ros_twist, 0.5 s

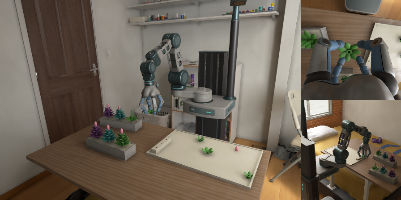R 445 -165 151, 0 6 -100, 62 78 5, 56, tips 0 -38 158, 38 0 158, 0 37 158, -39 0 158. Base. Camera 1450 539 601, -78 -55 -30, -57 82 -4

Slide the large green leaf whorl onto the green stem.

twist: {linear: {x: 0.011, y: -0.227, z: 0.029}, angular: {x: -0.01, y: 0.00, z: 0.02}}
gripper: {position: 0.041}
thumb: {thumb_x: 0.000, thumb_y: 0.000, thumb_z: 0.000}
index: {index_x: 0.000, index_y: 0.000, index_z: 0.000}
middle: {middle_x: 0.000, middle_y: 0.000, middle_z: 0.000}
ring: {ring_x: 0.000, ring_y: 0.000, ring_z: 0.000}
cmd_vel: {linear: {x: 0.000, y: 0.000}, angular: {z: 0.000}}
